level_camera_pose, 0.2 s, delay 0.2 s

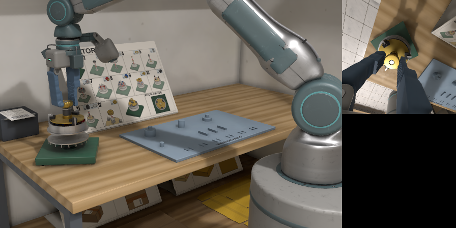R -279 303 1147, 0 100 0, 64 0 77, 34. Base. Camera 460, 0 28 96, 100 -1 0
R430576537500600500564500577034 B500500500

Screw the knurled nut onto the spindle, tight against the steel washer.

R432576533500600499600500493001
